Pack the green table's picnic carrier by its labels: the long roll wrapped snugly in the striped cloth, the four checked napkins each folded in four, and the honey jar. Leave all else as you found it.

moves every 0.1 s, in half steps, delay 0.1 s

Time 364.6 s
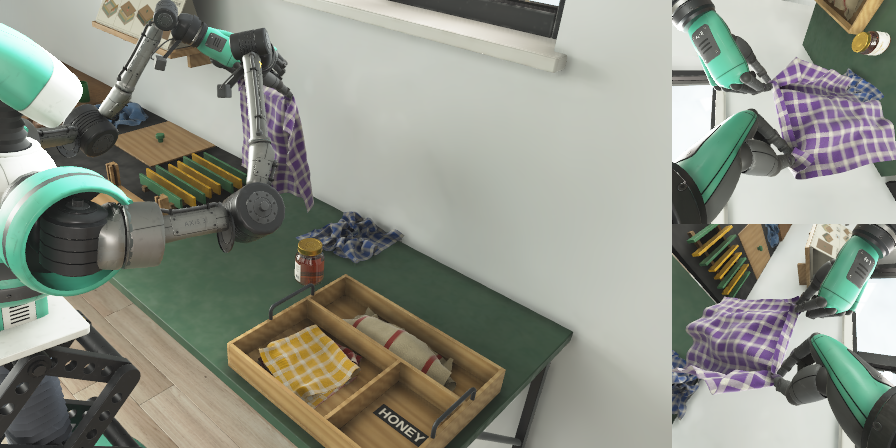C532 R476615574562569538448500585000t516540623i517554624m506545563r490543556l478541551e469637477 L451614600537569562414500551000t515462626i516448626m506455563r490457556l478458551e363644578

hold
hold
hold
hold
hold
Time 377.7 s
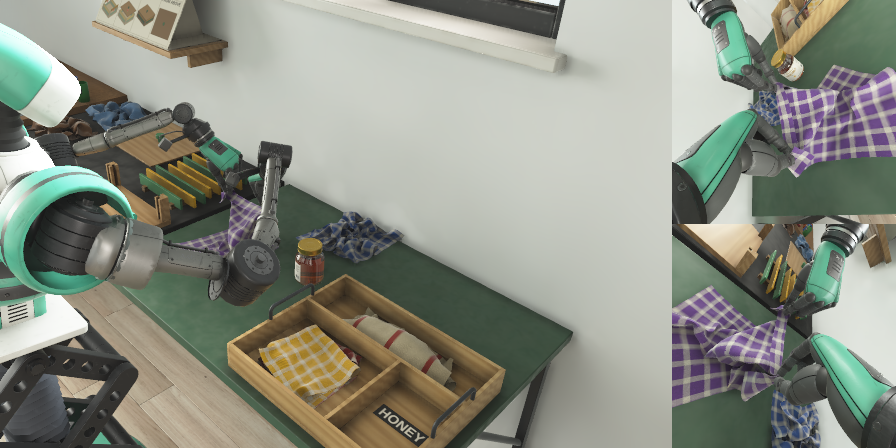C532 R466689570519598512448500585000t516540623i517554624m506545563r490543556l478541551e468660464 L440690596512597519414501551000t515462626i517448626m506455563r490457556l478458551e337663580

R528548529 L528544529
R527550528 L527544528503500499500
R528552526501500498500 L528546526
R528550526 L528546526
R528550526 L527546528502498497500
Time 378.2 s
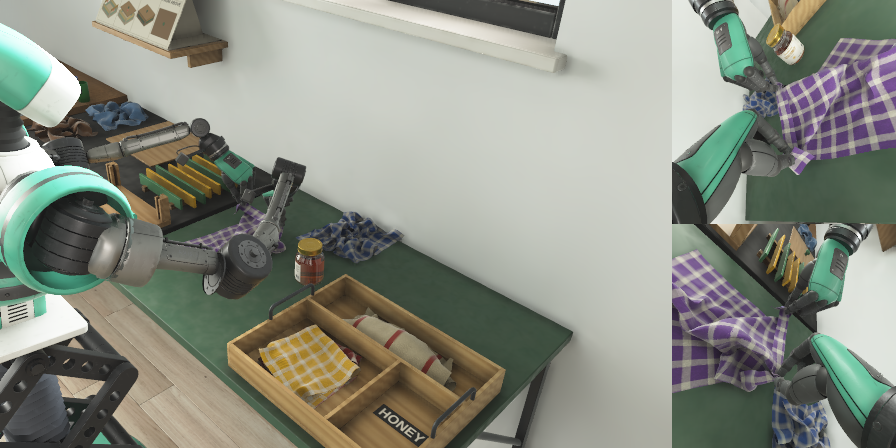C532 R474702578520597512448500585000t516540623i517554624m506545563r490543556l478541551e464661470 L448702603512597520414500551000t515462626i517448626m506455563r490457556l478458551e345665577

R525548527 L523546526
R520540521 L520538521
R513528513 L514526515500500500500
R505516506 L507512507
hold
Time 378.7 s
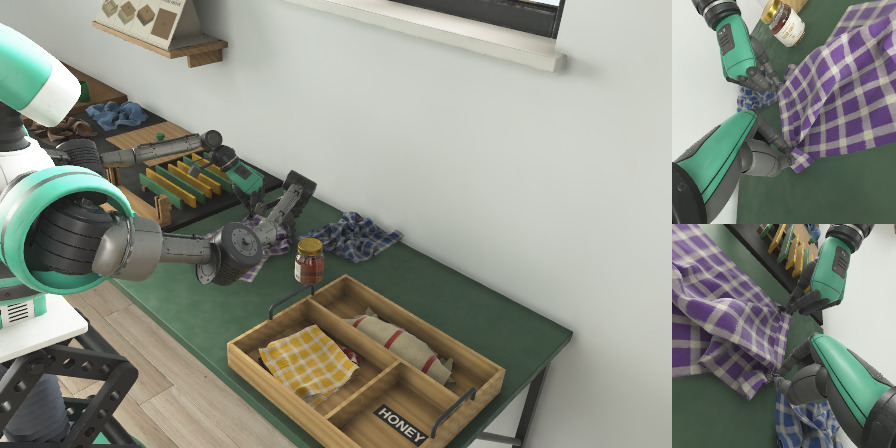C532 R479713583520597512448500585000t516540623i517554624m506545563r490543556l478541551e458661479 L453712609512597520414501551000t515462626i517448626m506455563r490457556l478458551e354664574

R500498500501500498500
hold
hold
hold
hold
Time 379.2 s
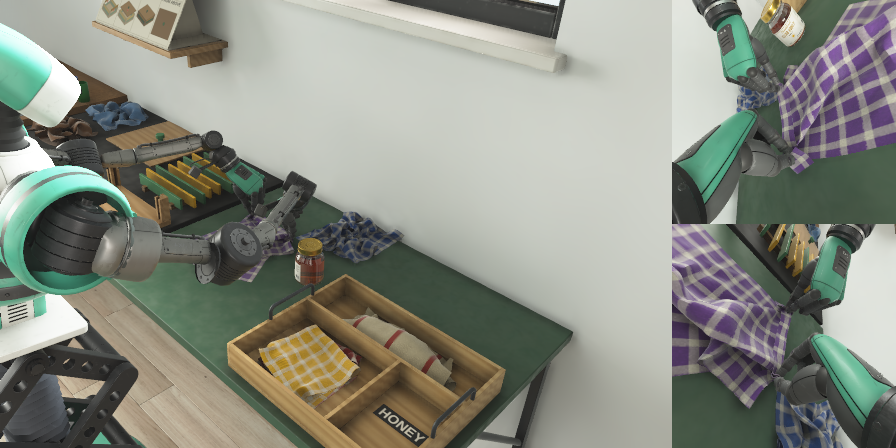C532 R479713583521597513448500585000t516540623i517554624m506545563r490543556l478541551e458661479 L454712609513597520414501551000t515462626i517448626m506455563r490457556l478458551e355664574

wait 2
R501500498t501510496i501491496l500500501 L499500502t502482493i503516494
R504500498t500499499i500501499m500499505r500499504l501498502 L498500503t501495497i501502498m500501504r500500503l500500502
Rt499486501i498513501m500499509l501498505 Lt500510499i498484501m500500506r500502505l501503505
R502498497t499482502i498517502m500499506r500498505l501498507 L496498502t499515499i496479501m500502509r500503509l501503507
R502498497t499483502i498516502m500500503r500499503l500499506 L496498502502500501500t499517499i496477499m500501508l501502506
R502500497t500491501i499507501m500500502 L496500502t500510500i499489498m500500502
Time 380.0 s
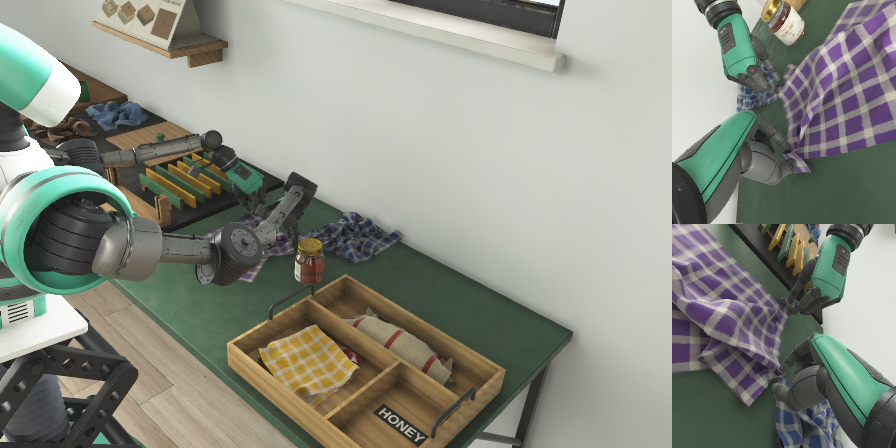C532 R480713583521597513448500585013t515527624i515568625m507544570r490541561l479539557e458661479 L453712610513597520414500551012t515472625i516434627m506457571r490459563l479461557e355664574

R504500498t500497500r500500502 L498500503i500497499m500500502r500500502
R504500498m500500502r500500502l501500501 Li500501500l500500501
Rm500500502 Lt500499500m500500502
Rm500500502r500500502 L500498500500502500500
Rr500500502 Li500501500
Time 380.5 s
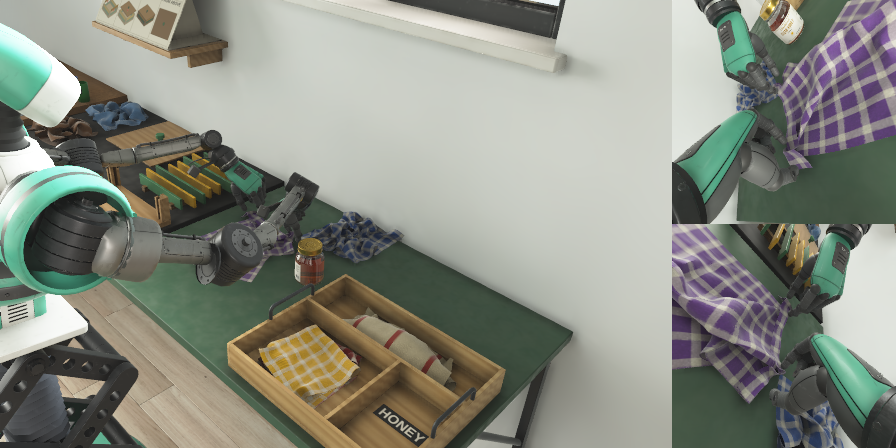C532 R481713582521597513448500585021t515522624i515572626m507543573r490541564l479539559e458661479 L453712610512597521414500551021t515478624i515428626m506457574r490460566l478461559e355664574

hold
R501496498 L498498499
R501484498 L498486499
R499468497499498502500 L498470499499502502500
R498448496498496503500 L498452499496504502500
R497436493494494505500 L494442498493506503500
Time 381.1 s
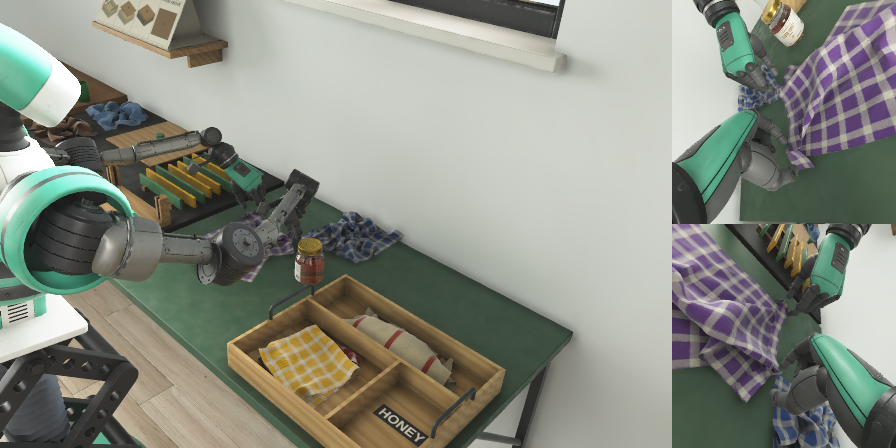C532 R481710582520597513447500585021t515522624i515572626m507543574r490540566l479539559e459660478 L452710610512597521414500552020t515478624i515428626m506457574r490460566l478461559e355663575

R490444483493486507500e514470500 L482450488492510504500
R480462472493476507500 L472466474491514506500
R473474462493474507500 L461478461493514507500
R468480454494476508500 L455484452494514505500e456510511
R466486450494478508500 L450486449492512504500
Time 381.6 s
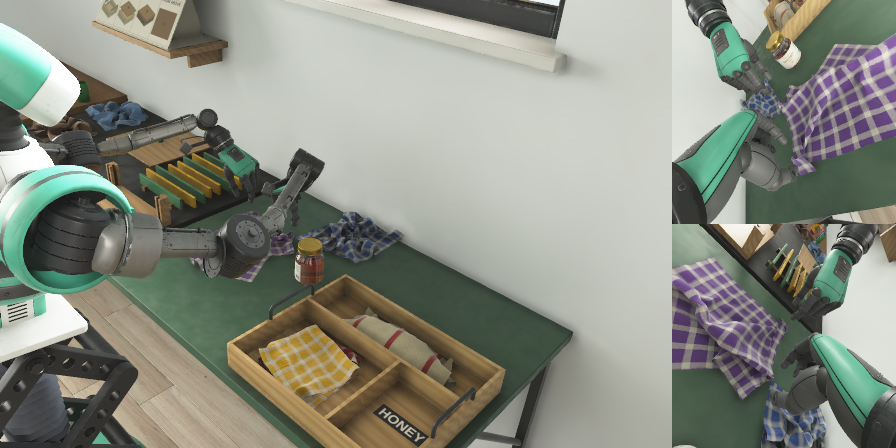C532 R478699578514598510437501577021t515522624i515572626m507543574r490540566l479539559e463655477 L448699606510599514419500559020t515478624i515428626m506457574r490460566l478461559e351661577

R465490449493478507500 L451490447491512506500
R464494451493478507500 L451494447493512507500
R462500450494478505500 L451498447493512507500
R463506448494478505500 L450506446494512505500
R463512448492478504500 L450510449494512505500
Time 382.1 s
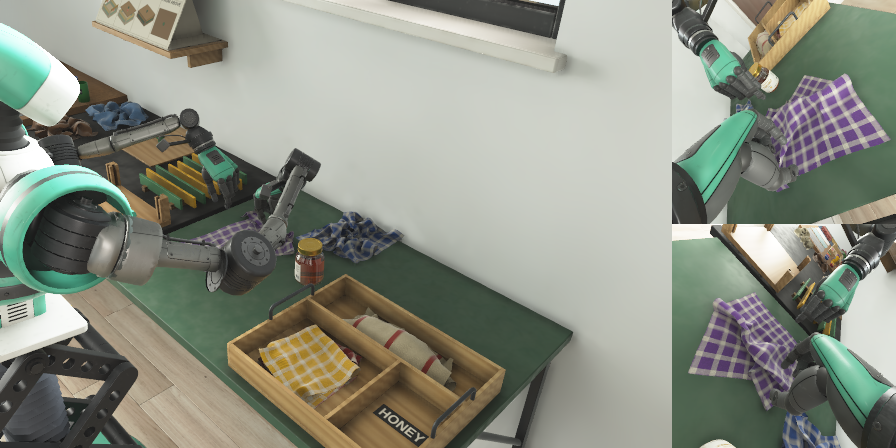C532 R468696563506600507421501561021t515522624i515572626m507543574r490540566l479539559e466659468 L434697591506600507427499568020t515478624i515428626m506457574r490460566l478461559e339664579

R464518451493478503500 L450516449494512505500
R462524452495478504500 L452520450495512504500
R466528455494476505500 L455524452494514505500
R469532457492476504500 L460528456494514505500
R473544465493480503500 L469540464497512505500
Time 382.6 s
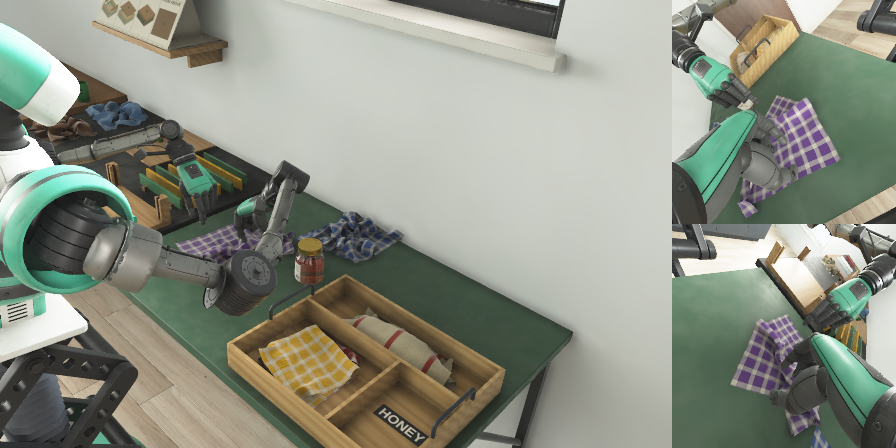C532 R458701550502600503410501544021t515522624i515572626m507543574r490540566l479539559e466664461 L421701578502600502435500576020t515478624i515428626m506457574r490460566l478461559e327668577

R479554474496486502500 L477548474498508503500
R487550484499492502500 L487544484499504502500
R495538494500496500500 L494534491500502500500
R498520499 L497518498
R498506499500498500500 L500506500
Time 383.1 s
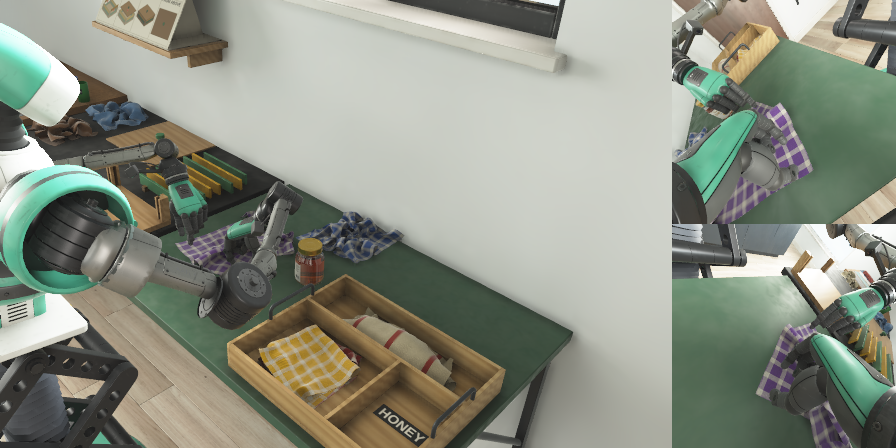C532 R453713544500600500406500533021t515522624i515572626m507543574r490540566l479539559e464668458 L415712571500600500440500580020t515478624i515428626m506457574r490460566l478461559e322671574

hold
hold
R498502499 L498502499
R496506499 L499506497
R492510502 L501510496
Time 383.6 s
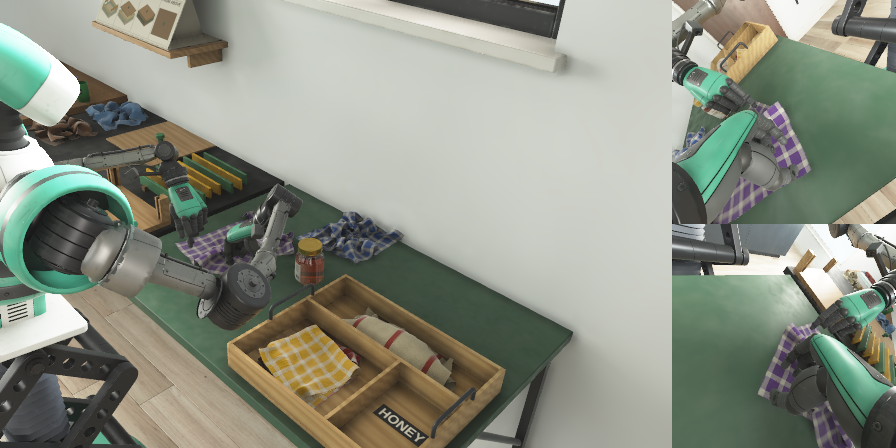C532 R453714544500600500405500532021t515522624i515572626m507543574r490540566l479539559e464669458 L415713571500600500440500580020t515478624i515428626m506457574r490460566l478461559e322672574

R492512502 L502510494498502499500
R493512500 L499510494
R494508501e503498499 L498508496
hold
R500500500499500502500
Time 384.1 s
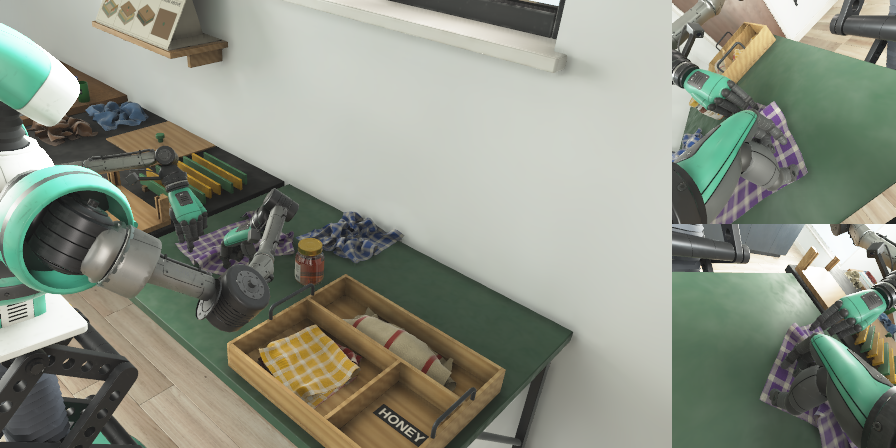C532 R451717544501600500405500532021t515522624i515572626m507543574r490540566l479539559e464669458 L415716570501600500441501581020t515478624i515428626m506457574r490460566l478461559e322673573

hold
R500500500500500500500
hold
R498502499 L501502498
R498504499 L501504498
R500506500 L500504500
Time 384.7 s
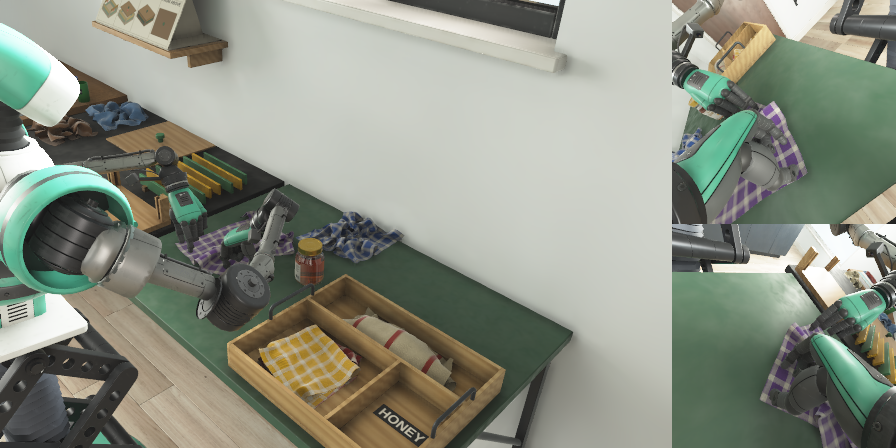C532 R451717544500600500405500532021t515522624i515572626m507543574r490540566l479539559e464669458 L415716570501600500441501581020t515478624i515428626m506457574r490460566l478461559e322673573

R500506500 L500504500
L500506500
L500506500
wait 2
Rt500505500i500495500 Lt500495500i500505500
hold
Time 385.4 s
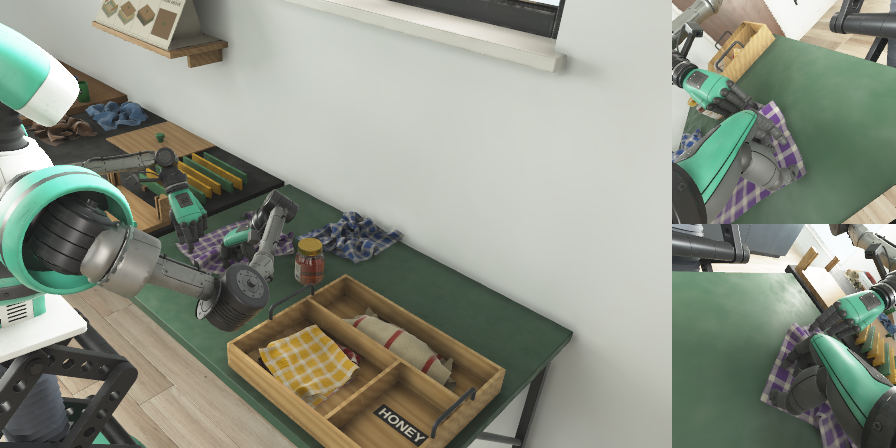C532 R451717544500600500405500532021t515522624i515571625m507543574r490540566l479539559e464669458 L415717570501600500441500581020t515478624i515428625m506457574r490460566l478461559e322673573

Ri500494500 Li500506500
Rt500504500i500493500 Lt500495500i500506500
Rt500504500i501493500 Li500506500
Rt500504500i501492499 Lt500496500i501507500
Rt500504500i501491499 Lt500496500i501507500
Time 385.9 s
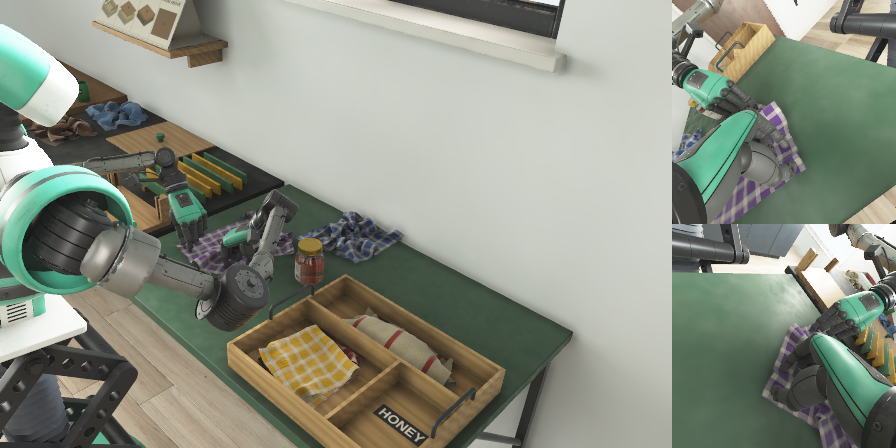C532 R450717544499600500405499532012t515529624i515568626m507543574r490540566l479539559e463669458 L415717570501600500441501581011t515471624i515435626m506457574r490460566l478461559e322673573

Rt500504500i501491499 Lt500496500i501508500
Rt500504500 Lt500495500i501508499
Rt500504500i501493500 L499506502501500503500t500495500i501509499
Rt500504500i501493500 Lt500495500i501508499
R504506498t500504500i501492499 Lt500495500
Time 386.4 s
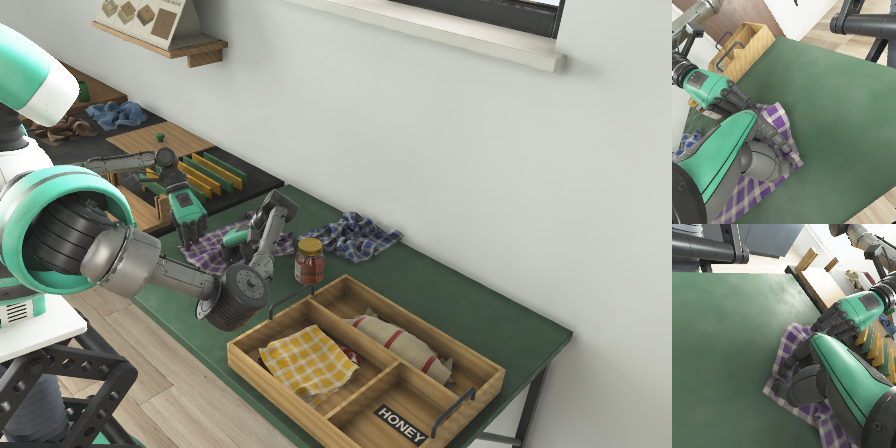C532 R450717544499600500405499532003t515534624i515560626m507543574r490540566l479539559e463669458 L415717570500600499441501581000t515465625i516444626m506457574r490460566l478461559e322673573

R504506498t500504500i501490499 Lt500495500i501506499
Rt500504500i501491498 Lt500494499i501507498
Rt500504500 Lt500493499
Rt500505500i501494499 Lt500493498i501507498
Rt500503499i501495499 Lt501487496i502513496m500500498r500500498l501500498
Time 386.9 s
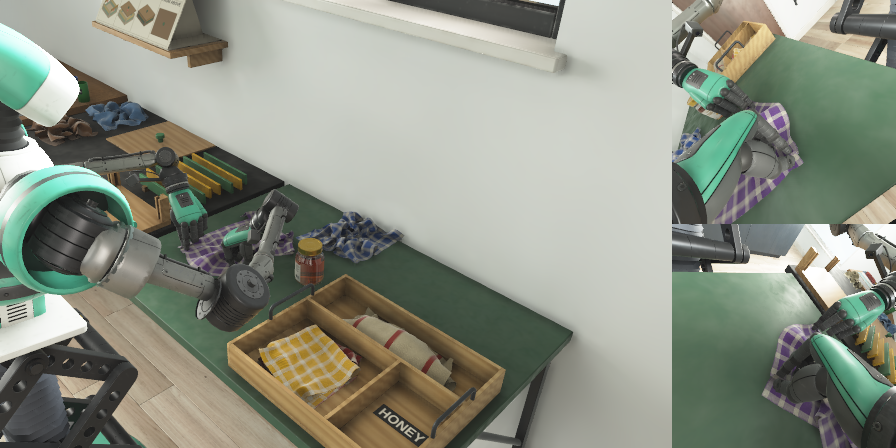C532 R451717544500600500405500532000t515538625i516554626m507543574r490540566l479539559e464669458 L415717570500600500441500581000t515463625i516446626m506457574r490460566l478461559e323673573

Rt501511497i502487496m500500499r500500499l500501499 Lt502481493i504520492m500500497r500500497
R500508500t501518493i503480492m500500497r500500497l500500497 Lt502479492i504521491m500500497l501500497
Rt502521492i504479491 Lm500500497r500500497
R500506500m500500497r500500497l501500497 Lm500500497r500500497l501500497
Rm500500497r500500497l501501497 L500506500m500500497
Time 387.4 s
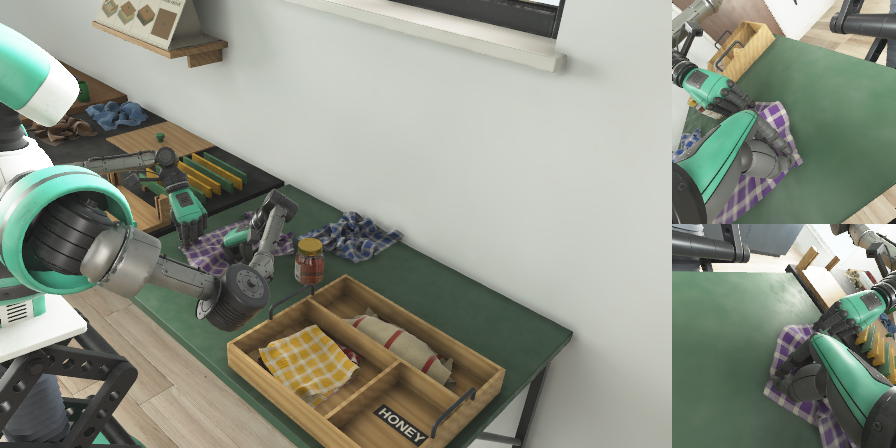C532 R451717544500600500405500532000t516539625i518553626m507543571r490540563l479539557e464669458 L415716570500600500441500581000t515463625i516448626m506456570r490460562l479461556e323673573

Rm500500497 L501504498m500500497r500500497l500499498
Rm500500497r500500497l500500498 Lm500500497l500500498
Rm500500497r500500497l500500498 L501506498m500500497r500499497l500500498
R499506502m500500497l500500498 Lm500500497l500499498
Rm500500497r499501498l500501498 Lm500500497r500499498
